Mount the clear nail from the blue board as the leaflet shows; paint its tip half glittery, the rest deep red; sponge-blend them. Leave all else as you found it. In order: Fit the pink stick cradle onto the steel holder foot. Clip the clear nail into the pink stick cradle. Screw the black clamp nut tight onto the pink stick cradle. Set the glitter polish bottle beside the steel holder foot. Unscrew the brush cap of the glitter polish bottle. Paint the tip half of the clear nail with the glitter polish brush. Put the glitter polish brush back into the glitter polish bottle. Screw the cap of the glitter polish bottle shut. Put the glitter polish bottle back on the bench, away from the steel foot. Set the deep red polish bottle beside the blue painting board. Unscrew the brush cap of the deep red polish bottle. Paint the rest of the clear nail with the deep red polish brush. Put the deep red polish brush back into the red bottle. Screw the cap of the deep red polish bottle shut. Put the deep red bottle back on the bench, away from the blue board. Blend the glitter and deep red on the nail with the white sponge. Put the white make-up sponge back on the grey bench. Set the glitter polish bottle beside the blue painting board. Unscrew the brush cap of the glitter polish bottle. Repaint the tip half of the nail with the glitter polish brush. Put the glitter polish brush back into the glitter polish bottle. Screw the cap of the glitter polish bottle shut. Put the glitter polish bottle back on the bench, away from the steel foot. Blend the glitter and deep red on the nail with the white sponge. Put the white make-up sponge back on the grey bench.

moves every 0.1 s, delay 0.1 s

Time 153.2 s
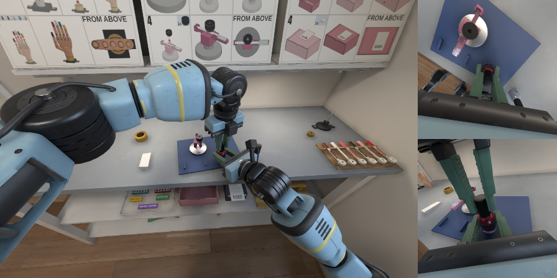C543 R509600339445530578582500558034e588616246 L511592335500600499581501558019e447534293 E499543

L501499502501443500500
L501499502501447499512
L500500502501467499500
L500500501500488500500
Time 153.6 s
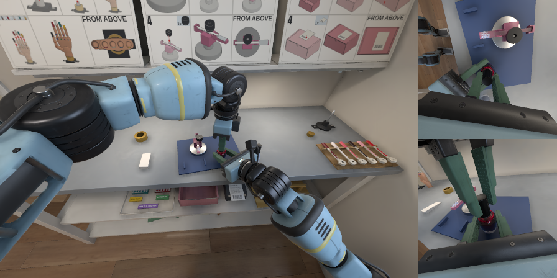C543 R509600339445529578582500558034e588616246 L512592335501600500517500599030e447533293 E499543

hold
L500500500500504500500
L500500500500524500500
L500501500500545500500
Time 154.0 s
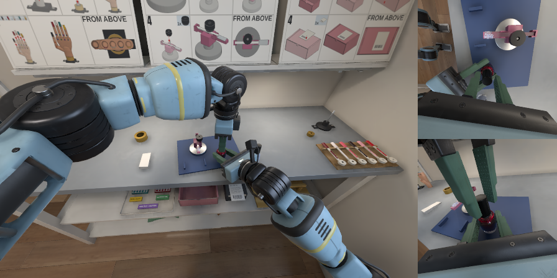C543 R509600339445529578582500558034e588616246 L512592335500600500519500598031e447532293 E499543

L500501500500555500500
L499500500500556500500
L499500501500557500500
L500500501500557500500
